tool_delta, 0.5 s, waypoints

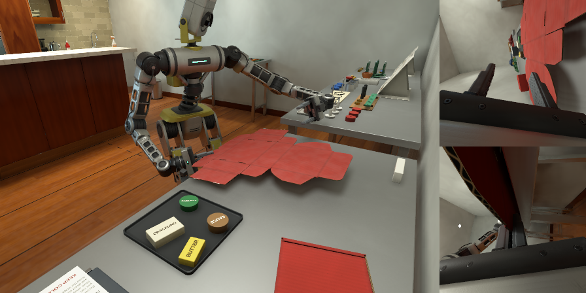R -44 506 1028, 96 -21 20, 24 96 -16, 3. L 358 362 1115, -75 11 -65, 32 92 -22, 60. Base. Camera 1301, -1 42 91, 100 1 0

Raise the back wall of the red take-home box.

R494498496518502482497 L506516505501499499500
